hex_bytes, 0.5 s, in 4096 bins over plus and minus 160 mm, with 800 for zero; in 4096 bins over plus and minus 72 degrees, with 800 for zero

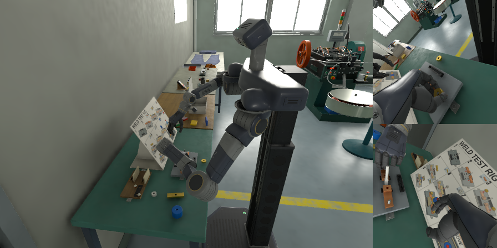R -77 692 1176, 1 100 0, -85 0 -52, 41, tips 15 19 125, 24 75 126, 6 74 125, -10 40 66, -21 39 60. L -38 764 905, -1 100 1, -53 0 -85, 9, tips 34 -35 122, 23 -65 126, 5 -53 123, -10 -42 56, -22 -42 51. Base. Camera 805, -1 47 88, 100 2 0

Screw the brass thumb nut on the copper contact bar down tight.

80080080080080080091F8008008008008008008008008008008008008008008007FB8048037F97FC7BFD9D94A94888281C6CD8697F37B981C8017FE7FE800800800800800800
